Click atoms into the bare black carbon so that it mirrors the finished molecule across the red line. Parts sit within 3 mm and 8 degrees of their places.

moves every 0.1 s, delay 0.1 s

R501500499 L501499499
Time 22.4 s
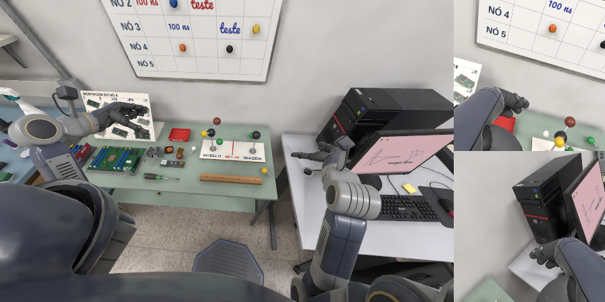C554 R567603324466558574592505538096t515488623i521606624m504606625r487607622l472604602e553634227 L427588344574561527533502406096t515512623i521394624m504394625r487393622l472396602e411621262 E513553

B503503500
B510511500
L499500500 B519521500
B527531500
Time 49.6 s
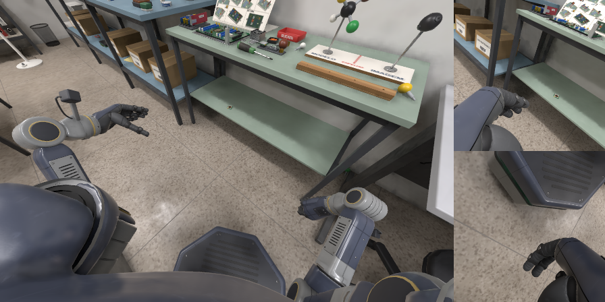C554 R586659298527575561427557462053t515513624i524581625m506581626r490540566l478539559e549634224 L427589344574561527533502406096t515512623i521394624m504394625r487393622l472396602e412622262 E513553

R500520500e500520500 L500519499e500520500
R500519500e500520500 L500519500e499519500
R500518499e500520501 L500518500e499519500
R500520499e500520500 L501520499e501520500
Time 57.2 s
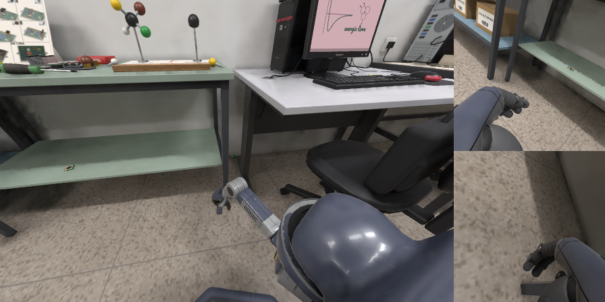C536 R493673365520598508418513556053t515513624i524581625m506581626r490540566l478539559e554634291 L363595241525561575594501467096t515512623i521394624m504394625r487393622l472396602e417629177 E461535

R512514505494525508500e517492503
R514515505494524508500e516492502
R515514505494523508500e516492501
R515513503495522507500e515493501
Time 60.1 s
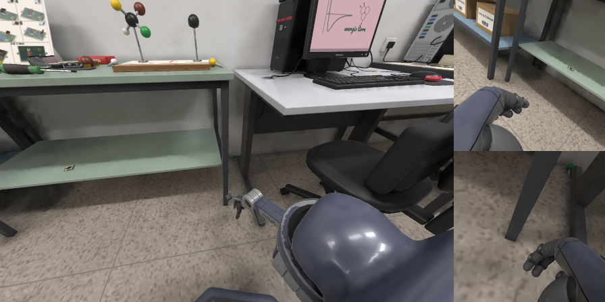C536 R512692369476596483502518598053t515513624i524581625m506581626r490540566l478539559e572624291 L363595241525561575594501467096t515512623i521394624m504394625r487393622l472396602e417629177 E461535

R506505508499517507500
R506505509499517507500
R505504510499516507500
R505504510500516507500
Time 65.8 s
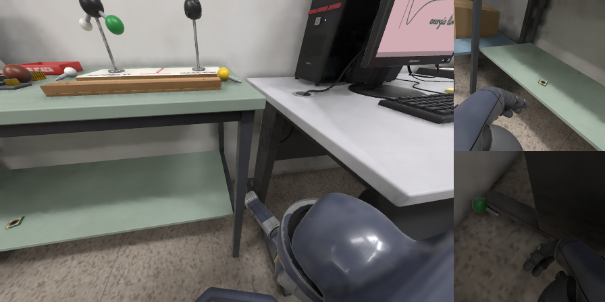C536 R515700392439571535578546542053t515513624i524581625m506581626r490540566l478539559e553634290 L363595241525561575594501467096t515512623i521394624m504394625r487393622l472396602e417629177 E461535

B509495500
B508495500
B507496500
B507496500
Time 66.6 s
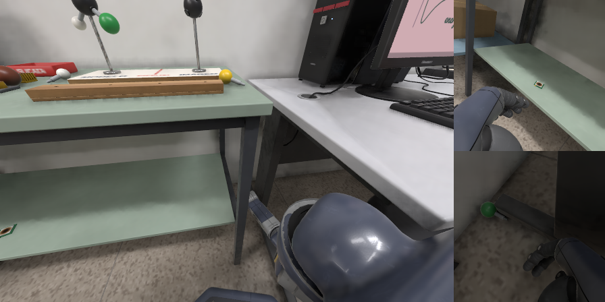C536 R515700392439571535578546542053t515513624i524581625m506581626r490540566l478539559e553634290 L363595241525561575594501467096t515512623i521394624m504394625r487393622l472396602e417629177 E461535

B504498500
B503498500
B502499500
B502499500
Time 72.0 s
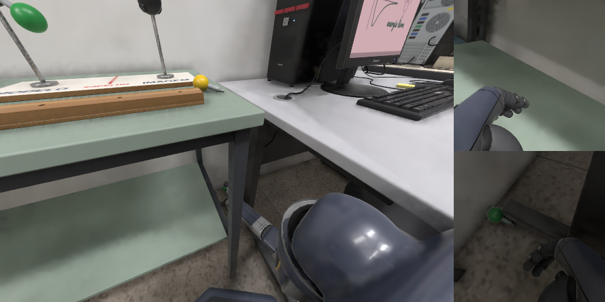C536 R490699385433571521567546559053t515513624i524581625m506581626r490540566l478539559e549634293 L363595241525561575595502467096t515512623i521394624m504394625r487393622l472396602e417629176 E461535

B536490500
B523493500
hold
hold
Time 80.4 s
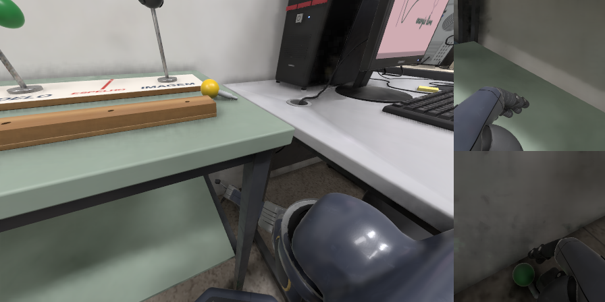C536 R498707408464592516551505586096t515488623i524604625m506606626r490540566l478539559e538621318 L363595241525561575594501467096t515512623i521394624m504394625r487393622l472396602e417629177 E461535

R502509500
R501506500
R501504500
R499503500499499500500
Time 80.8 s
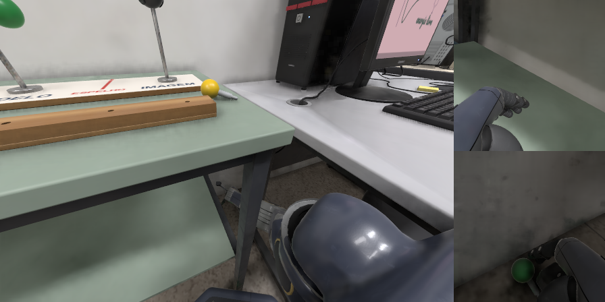C536 R499711408464592516551505586096t515488623i524604625m506606626r490540566l478539559e535621319 L363595241525561575594501467096t515512623i521394624m504394625r487393622l472396602e417629177 E461535

R495503499500496498500
R493502498501492496500
R494503496500491496500
R494503495500491497500
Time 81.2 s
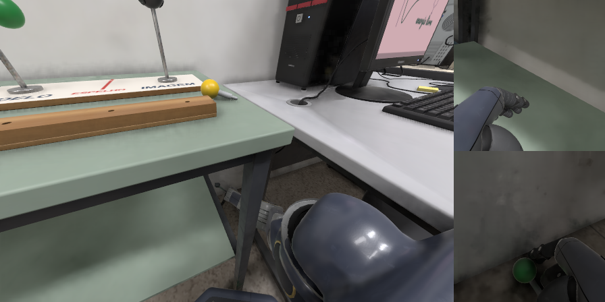C536 R497713408466593514546503589096t515488623i524604625m506606626r490540566l478539559e532620320 L363595241525561575594502467096t515512623i521394624m504394625r487393622l472396602e417629177 E461535

R494503494501491497500
R495503493501491497500
R495503492501491497500
R495503492501492497500
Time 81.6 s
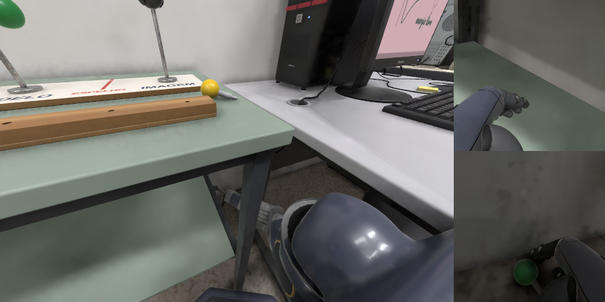C536 R495713406470595511533499594096t515488623i524604625m506606626r490540566l478539559e533621319 L363595241525561575594501467096t515512623i521394624m504394625r487393622l472396602e417629177 E461535

R497503493501493497500r500500501
R498502493501493498500
R498501493501493498500
R498500494501492498500r500500499
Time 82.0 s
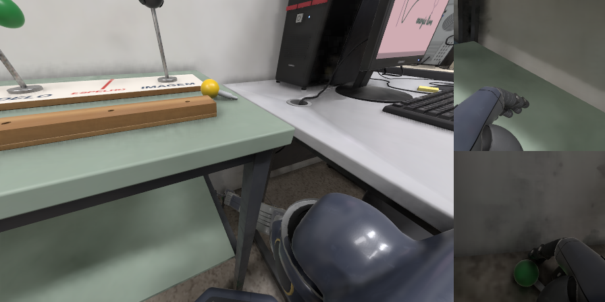C536 R494715403473596509522497597096t515488623i524604625m506606626r490540567l478539559e535622317 L363595241525561575594501467096t515512623i521394624m504394625r487393622l472396602e417629177 E461535

R499500494501493498500r500500499
R499501494502494498500
R500501494502494497500
R500501494501494498500
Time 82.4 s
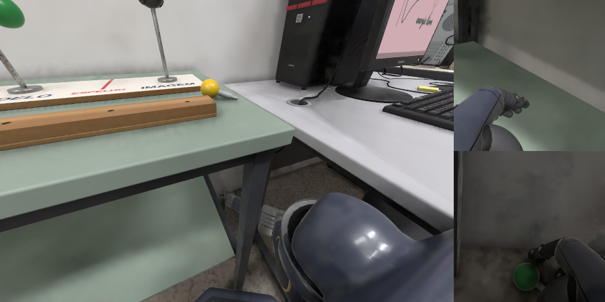C536 R493715400476597509511494599096t515488623i524604625m506606626r490540566l478539559e538623316 L363595241525561575594502467096t515512623i521394624m504394625r487393622l472396602e417629177 E461535

R500501494501494498500
R500500494502494498500
R500500495502495498500
R500501495501496499500
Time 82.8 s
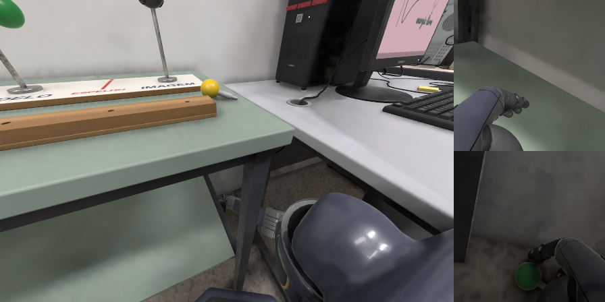C536 R493716397479597509502491600096t515488623i524604625m506606626r490540566l478539559e541624314 L363595241525561575594501467096t515512623i521394624m504394625r487393622l472396602e417629177 E461535

hold
R501500499500499500500
hold
hold
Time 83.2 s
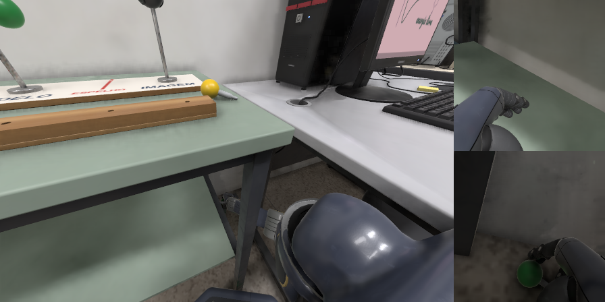C536 R493716396479597509498491600096t515488623i524604625m506606626r490540566l478539559e542625313 L363595241525561575594501467096t515512623i521394624m504394625r487393622l472396602e417629177 E461535

R500499500
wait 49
R500500503t500510502i500494501m500494500
R500500507t500517502i500488501m500488500
R501500508t500515501i500490500
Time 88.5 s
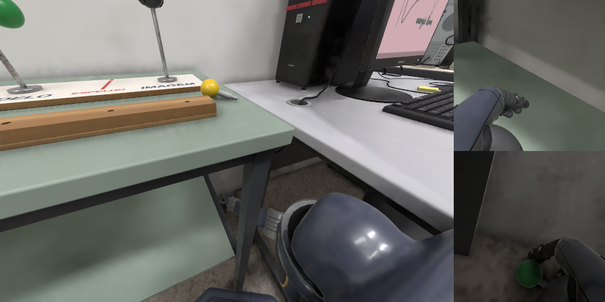C536 R493716397480598509497491600096t515490624i524602625m506605626r490540566l478539559e542624314 L363595241525561575594502467096t515512623i521394624m504394625r487393622l472396602e417629177 E461535

R501500508t500510500m500489500
R500499507t500509500i500493499m500489500
R500499504t500510500i500490500m500489500
R500499502t500504500i500489500m500489500
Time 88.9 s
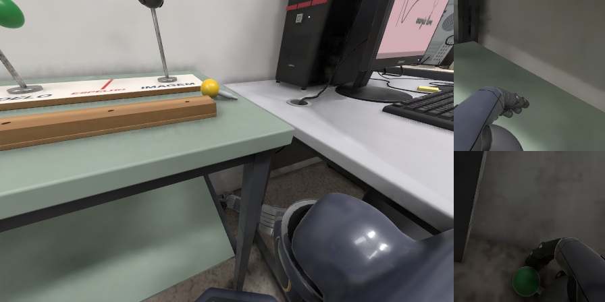C536 R494717400480598509497491600068t515507625i524591626m506590626r490540566l478539559e538622317 L363595241525561575594501467096t515512623i521394624m504394625r487393622l472396602e417629177 E461535

Rt500502500i500496500m500495500
Rt500502500i500496500m500496500
hold
Rt500500499i500499499m500498499
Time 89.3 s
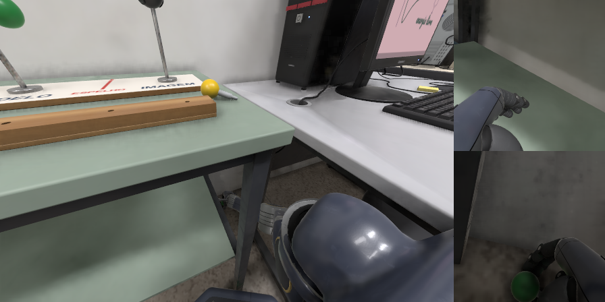C536 R494717401480598509497491600053t515513625i524581626m506580626r490540566l478539559e538622318 L363595241525561575594501467096t515512623i521394624m504394625r487393622l472396602e417629177 E461535

Rt500506499i500496499m500496499r500500499l501500499
Rt500501500i500499500m500500499r500501500l501500500
Rm500501500r500500501
Ri500502500r500500501l500500501
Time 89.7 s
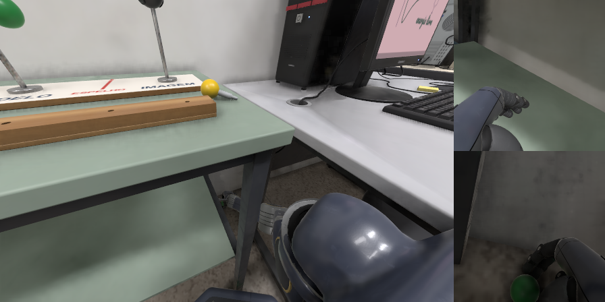C536 R494717401480598509497491600046t515516624i524578625m506577625r490540566l479539559e538622318 L363595241525561575594501467096t515512623i521394624m504394625r487393622l472396602e417629177 E461535

Rt500508500i500493500m500492501
R500500501t500512500i500488500m500489500
Rt500512500i500488500m500489500
Rt500503499i500500499m500499499r500500499
R500500500t501509498i499500499m500499499r500500497l500501498
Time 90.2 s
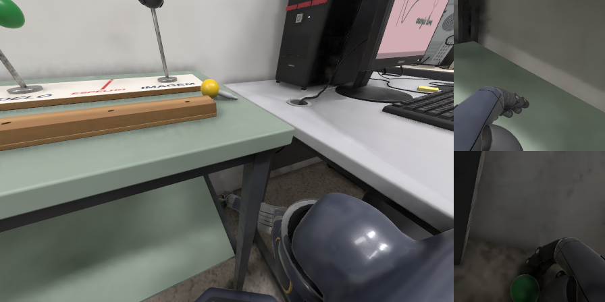C536 R493717401479597509497491600035t515521625i524570626m506570626r490540566l479539560e537622318 L363595241525561575594501467096t515512623i521394624m504394625r487393622l472396602e417629177 E461535

Rt501511497i499499499m500498498l501500497
Rt501511498i499495500m500495499r500500497l501500497
Ri500494499m500494498r500500497l501500497
R500498499t501509498r500500497
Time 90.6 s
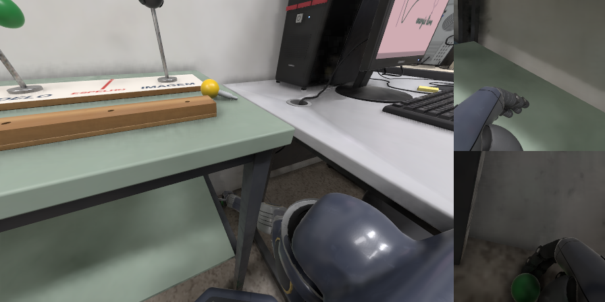C536 R493717401480598509497491600034t515523624i524573625m506572625r490540563l479539557e536622318 L363595241525561575594501467096t515512623i521394624m504394625r487393622l472396602e417629177 E461535

R499494498r500500497l500500498
R498491496i499495499m500495499r500500497l500500498e513499499
R496488493
R495487491r500501497l500501498
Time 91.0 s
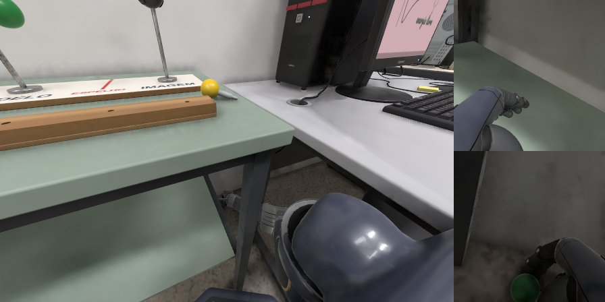C536 R493715400480598509497491600034t515522624i524572625m506571625r490540560l479539554e540622317 L363595241525561575594502467096t515512623i521394624m504394625r487393622l472396602e417629177 E461535

R495489491500501501500
R496492492498504503500
R497495493496508506500t500510498r499501499l500501499
R499496494496511508500
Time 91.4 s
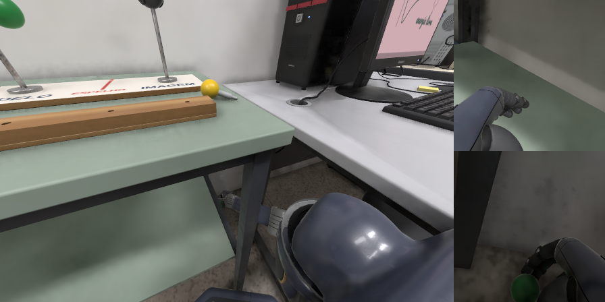C536 R491710396478597508500492600034t515522624i524572625m506571625r490541557l479540552e546623314 L363595241525561575594502467096t515512623i521394624m504394625r487393622l472396602e417629177 E461535

R499497494496512509500
R500497494495512509500r500502499l500501499
R500496494495512508500
R500496493495512508500
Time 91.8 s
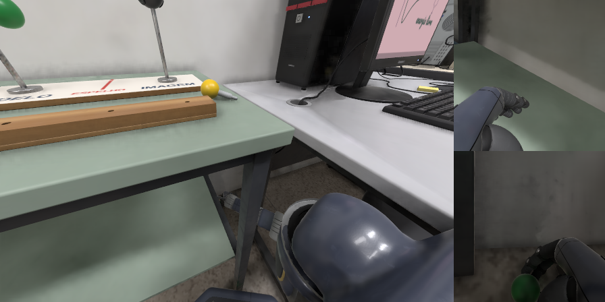C536 R490709394467594506519500598034t515523624i524572625m506571625r490542556l478541551e547626310 L363595241525561575594501467096t515512623i521394624m504394625r487393622l472396602e417629177 E461535

R500496494495512509500
R500495494495512509500e503504493
R501495494495512509500e503504492
R501495494496512508500e501505491
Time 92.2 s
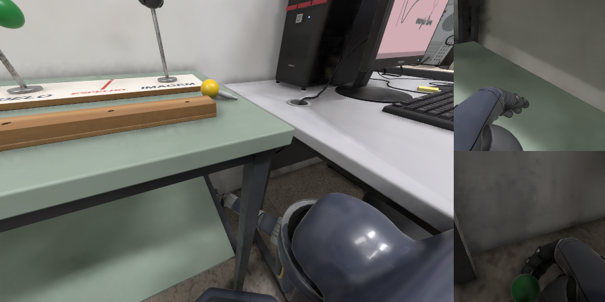C536 R490707391456590507536511593034t515523624i524572625m506571625r490543556l478542551e548628306 L363595241525561575594501467096t515512623i521394624m504394625r487393622l472396602e417629177 E461535

R501495494496513508500e501505491
R501495494495512509500
R501495494495512509500
R501494494495512509500
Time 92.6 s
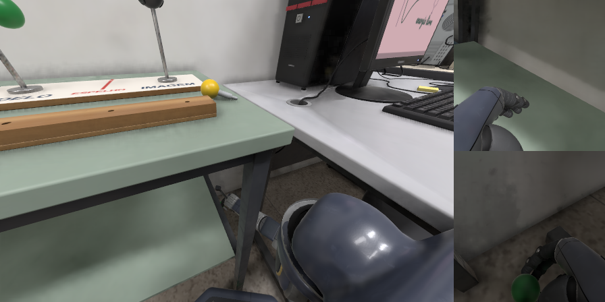C536 R490705388446584510551523583034t515523624i524572625m506571625r490543556l478542551e549630302 L363595241525561575594501467096t515512623i521394624m504394625r487393622l472396602e417629177 E461535

R501494494495512508500
R502494495495512508500
R502494495496512509500
R502494494496511508500
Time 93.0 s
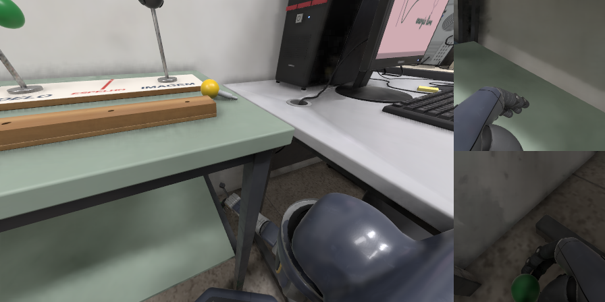C536 R490702386439578514561535572034t515523624i524572625m506571625r490543556l478542551e549633297 L363595241525561575594501467096t515512623i521394624m504394625r487393622l472396602e417629177 E461535

R502495496497509506500
R501496497498506504500
hold
hold
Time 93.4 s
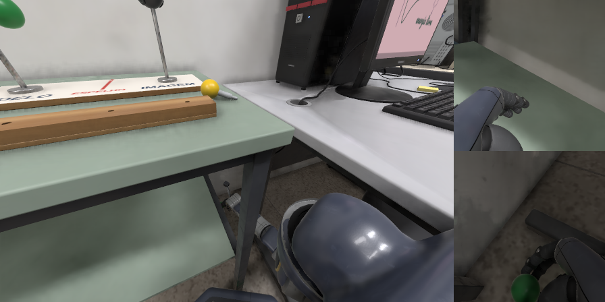C536 R491700384433572520567546559034t515523624i524572625m506571625r490543556l478542551e548635293 L363595241525561575594501467096t515512623i521394624m504394625r487393622l472396602e417629177 E461535

hold
B498501500
B492502500
R500499500 B482505500
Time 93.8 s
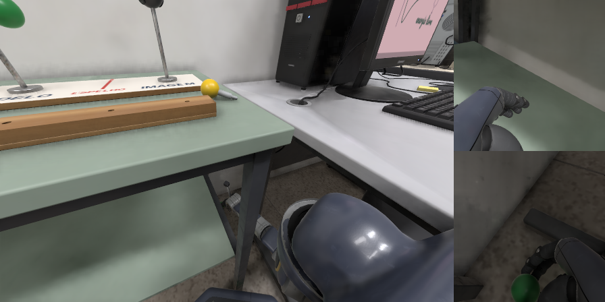C536 R491700384433572520567546559034t515523624i524572625m506571625r490543556l478542551e548635293 L363595241525561575594501467096t515512623i521394624m504394625r487393622l472396602e417629177 E461535

R500498500500500501500 B472508500
R500498500 B463511500
B456514500
Rt502510498 B449516500
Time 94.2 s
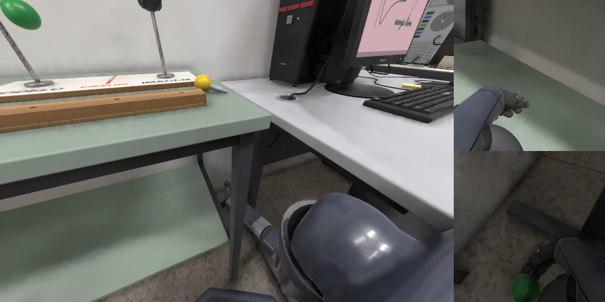C536 R491700384433571520566547558034t515523624i524572625m506571625r490543556l478542551e547635295 L363595241525561575594501467096t515512623i521394624m504394625r487393622l472396602e416629179 E461535

B444517500
B440517500
B437518500
B436519501
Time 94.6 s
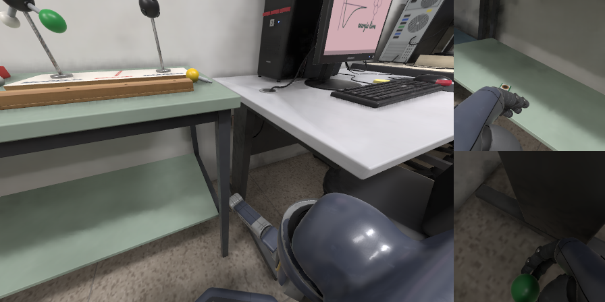C536 R491700384433571520566547558034t516523624i524572625m506571625r490543556l478542551e547635297 L363595241525561575594501467096t515512623i521394624m504394625r487393622l472396602e415629180 E461535

B438519501
B440518500
B444517500
B449515500
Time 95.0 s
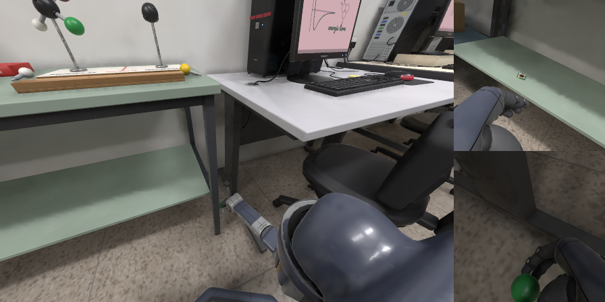C536 R491700385433571520566547558034t516523624i524572625m506571625r490543556l478542551e547635296 L363595241525561575594501467096t515512623i521394624m504394625r487393622l472396602e416629180 E461535

B456513500
B463511500
B472508500
B482505500
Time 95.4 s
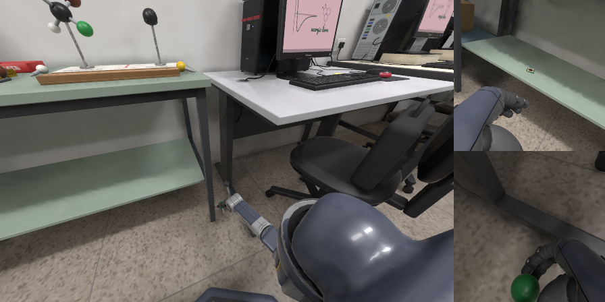C536 R490700385433571520566546559034t516523624i524572625m506571625r490543556l478542551e547635295 L363595241525561575594502467096t515512623i521394624m504394625r487393622l472396602e416629179 E461535

Rt500510498 B491503500
hold
hold
hold
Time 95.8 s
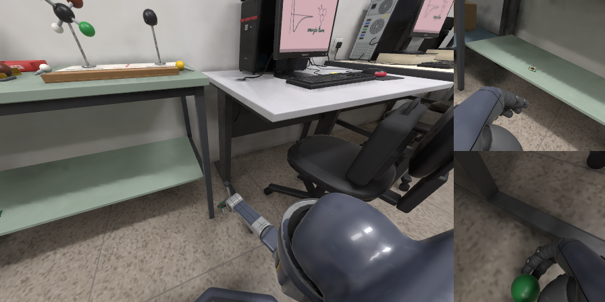C536 R491700385433571520566546559034t515523624i524572625m506571625r490543556l478542551e548635294 L363595241525561575595501467096t515512623i521394624m504394625r487393622l472396602e417629177 E461535

hold
R505489492499499499500
R510479483499498498500
R508471478499498497500
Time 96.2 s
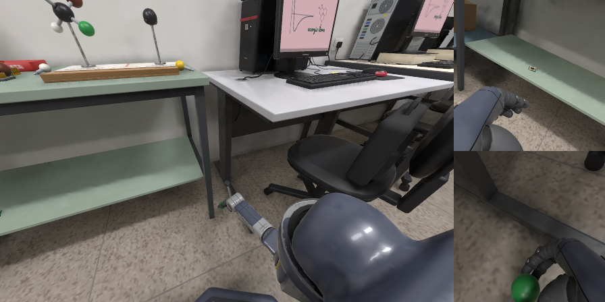C536 R492697382433572519566546559034t515523624i524572625m506571625r490543556l478542551e549635291 L363595241525561575594501467096t515512623i521394624m504394625r487393622l472396602e417629177 E461535

R501466475498498497500t500512498i499494499m500494498
R492463474498497497500t500513497i499493499m500493498e495505482
R484464475499497497500t501514497e496503490
R477468475499498498500e496501496
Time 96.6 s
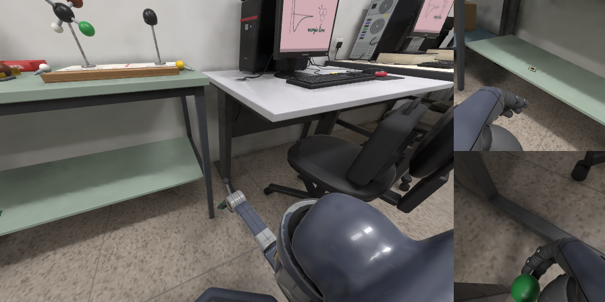C536 R491682371436575515566544560034t514523624i524571625m506571625r490543556l478542551e547638280 L363595241525561575594501467096t515512623i521394624m504394625r487393622l472396602e417629177 E461535

R474471474499498498500e496500501
R473473472499498498500e496500503
R473476470498498498500e495501504
R474478467e495501502
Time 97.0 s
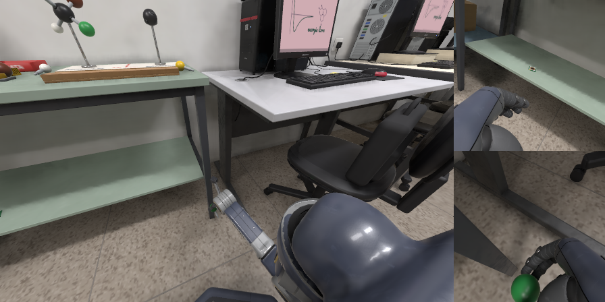C536 R482671361438577513567543561034t515523624i524572625m506571625r490543556l478542551e545639279 L363595241525561575594501467096t515512623i521394624m504394625r487393622l472396602e417629177 E461535

R477480465499499499500e495501500
R480481463499498499500e494501497
R482482461e494502496
R485484460499499499500e493502493
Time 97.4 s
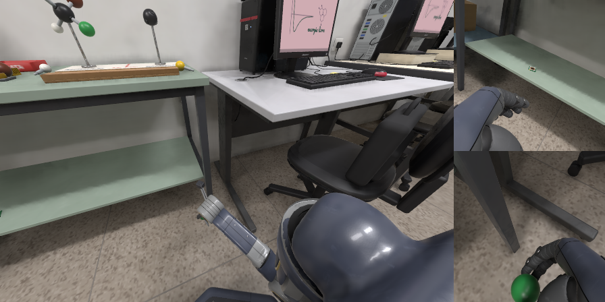C536 R471662345440579510566543562034t515523624i524572625m506571625r490543556l478542551e542639279 L363595241525561575594501467096t515512623i521394624m504394625r487393622l472396602e417629177 E461535

R488485460e493502491
R491488465e495502491
R495492475500499500500e496501493
R498496487t502512498i499494499m500494499e498500496
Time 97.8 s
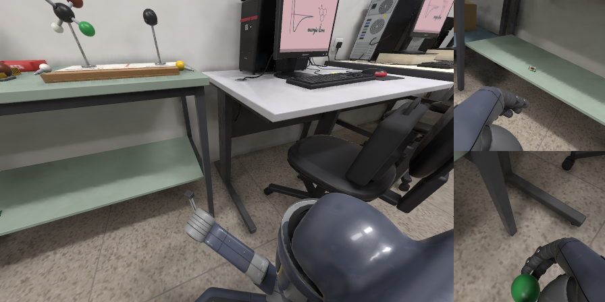C536 R466655326440580509566542562034t515523624i524572625m506571625r490543556l478542551e540640275 L363595241525561575594501467096t515512623i521394624m504394625r487393622l472396602e417629177 E461535

Rt501509499i500495499m500495499e499500499
hold
Rt501510498
E502501
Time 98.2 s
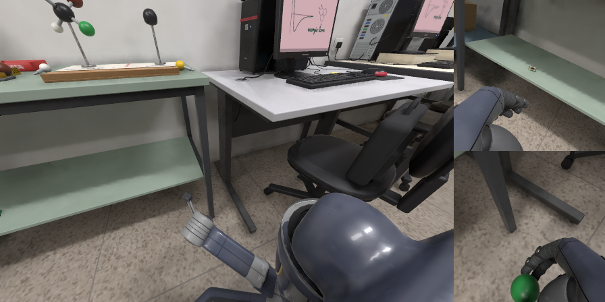C536 R465654324440580509566542562034t515522625i524571625m506571626r490543556l478542551e539640274 L363595241525561575594501467096t515512623i521394624m504394625r487393622l472396602e417629177 E461535

E518508
E548521
E582536
E606547
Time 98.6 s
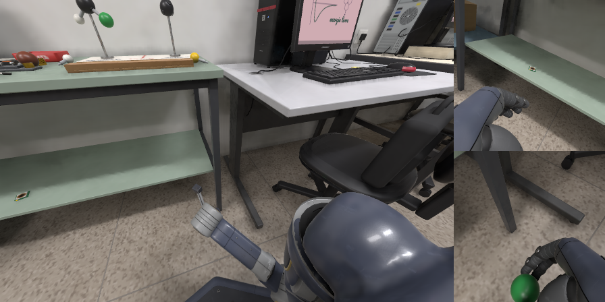C538 R473653327441580513570542557034t515522624i524571625m506571626r490543556l478542551e543640271 L365594251530561573592501460096t515512623i521394624m504394625r487393622l472396602e413628184 E465537

R500499499 E614550
E602545
E573532
hold
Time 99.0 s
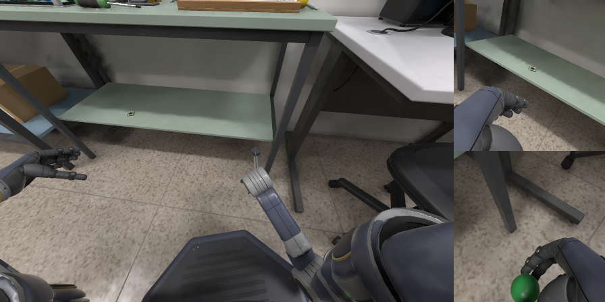C551 R526648329455580540589542516034t515522624i524571625m506571626r490543556l478542551e560634246 L394589316562561549561501421096t515512623i521394624m504394625r487393622l472396602e404622233 E495550

hold
hold
hold
hold
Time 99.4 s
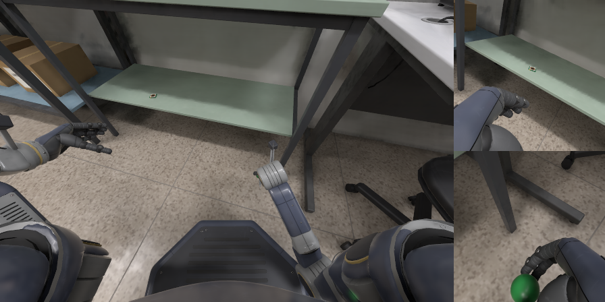C553 R535647326459580544590542508034t515522624i524571625m506571626r490543556l478542551e561633241 L403588325566561543553501415096t515512623i521394624m504394625r487393622l472396602e405622242 E500553

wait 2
Re500499501
R501496500e500496501 L501496500e501496500
R501492500e500492501 L501492500e500492500
R500489499500500500500e500488500 L500488499e500488500
R500485499e499485500 L500484499e501485500
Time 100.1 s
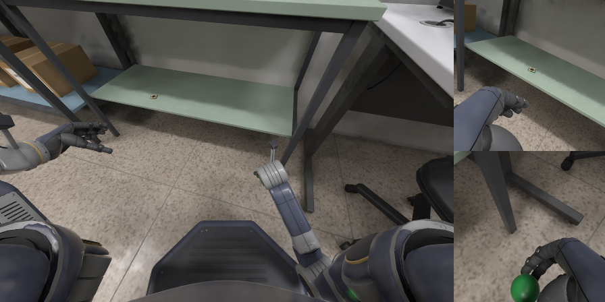C553 R535647326459580544590542508034t515522624i524571625m506571626r490543556l478542551e561634241 L403588326567561543553501415096t515512623i521394624m504394625r487393622l472396602e405622242 E500553

R500481500e499481501 L500481499e501482500
R500479500e502479503 L501478500e499479500
R500476500e506479506 L501475500e497478501
R500475500e506479507 L500475499e497478502
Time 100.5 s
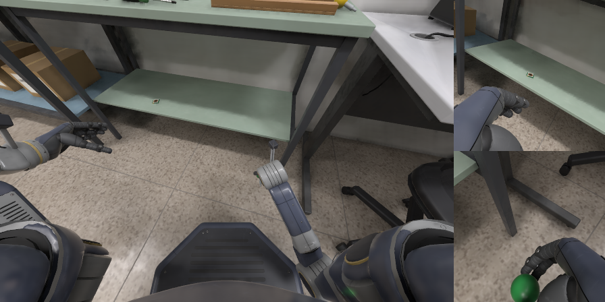C553 R535646326459580544590542507034t515522624i524571625m506571626r490543556l478542551e562634242 L403587326566561543553501415096t515512623i521394624m504394625r487393622l472396602e405622242 E500553

R500477500e504479505 L500477499e498479501
R501479500e501480501 L500479500e500480500
R501480499e500480500 L500480499e500480500
R500480499e501480501 L501480499e500480500
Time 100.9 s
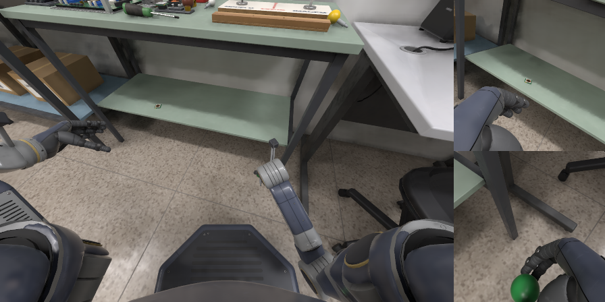C553 R535645326459580544590542507034t515522624i524571625m506571626r490543556l478542551e564634244 L403586326566561543553502415096t515512623i521394624m504394625r487393622l472396602e404622243 E500553

R500481500e499480500 L501480499e501481500
R501480500e499480500 L501479500e500480500
R501480500e499480500 L500480500e500480500
R500479499e501480501 L500479499e500480500
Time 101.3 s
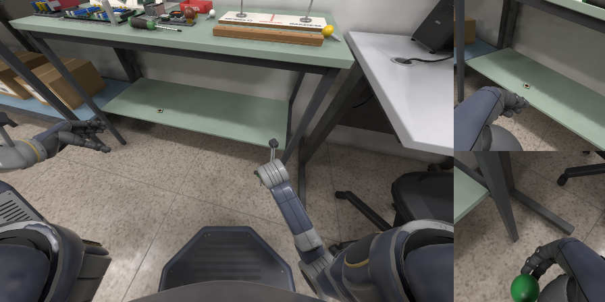C553 R535645326459580544590542507034t515522624i524571625m506571626r490543556l478542551e564634243 L403586326566561543553501415096t515512623i521394624m504394625r487393622l472396602e404622243 E500553

R500480499e500480501 L500480499e501480500
R501481500e499480499 L501480499e501481500
R501481500e498480499 L501481499e501481500
R500479499e501480502 L501479499e500480500
